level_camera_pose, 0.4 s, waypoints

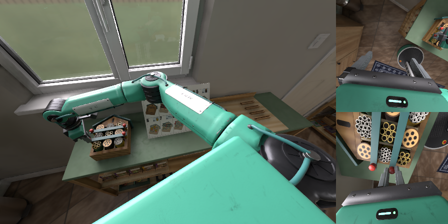R -405 518 282, 0 100 -1, 56 -1 -83, 17. L -650 208 65, 0 100 0, 88 0 48, 110. Base. Head -28 48. Camera 651, 0 74 67, 100 0 0
R399629321500600499556499417017 L337552266500600500588500548110 B500500500 E500500

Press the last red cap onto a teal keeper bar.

R399629321500600500556501417031 L338552266500600500588500548110
